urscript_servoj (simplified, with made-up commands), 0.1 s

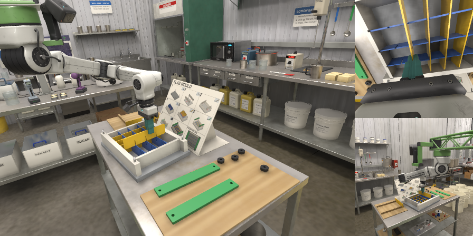R joints -44 74 100 112 -72 -86 -77, 697 -101 115, 0 -1 -100, -12 99 -1, 2. Torso joints 526. Base. Camera 385 -888 526, 46 79 -39, 85 -53 -7
servoj([-0.7609, 1.2939, 1.7486, 1.9523, -1.2480, -1.5093, -1.3429])
rq_move(250)
set_torso([0.526])
set_base([0.000, 0.000, 0.0000])

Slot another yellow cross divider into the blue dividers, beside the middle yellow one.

servoj([-0.7634, 1.2592, 1.7824, 1.9264, -1.2052, -1.4841, -1.3286])
rq_move(255)
set_base([0.000, 0.000, -0.0002])
